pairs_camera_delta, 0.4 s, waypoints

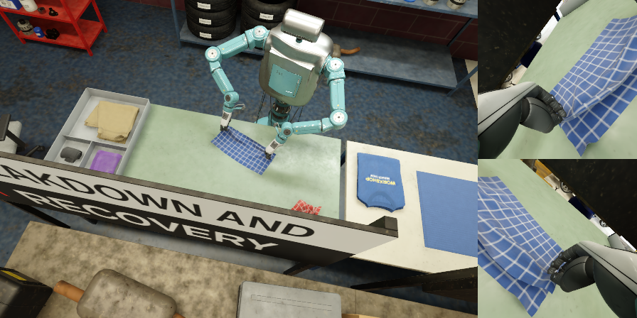R -82 -202 1826, -1 39 92, -47 81 -35, 0, tips 15 48 121, 26 53 124, 4 56 124. L 192 -30 1750, 0 41 91, 70 -65 29, 0, tips 12 -50 120, 23 -53 124, 4 -57 126. Base. Camera 1585, 5 -46 -89

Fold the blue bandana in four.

R: position x=+2 y=+0 z=+4 rotation rx=+0.7 ry=+0.3 rz=-0.1 thumb thumb_x=+4 thumb_y=+24 thumb_z=-14 index index_x=-7 index_y=-16 index_z=-8 middle middle_x=+1 middle_y=-11 middle_z=-5 | L: position x=+2 y=-1 z=+5 rotation rx=+0.7 ry=+0.4 rz=-0.1 thumb thumb_x=+8 thumb_y=-22 thumb_z=-12 index index_x=-3 index_y=+19 index_z=-10 middle middle_x=+1 middle_y=+13 middle_z=-7 | base forward=+0 left=+0 turn_left=+0.0
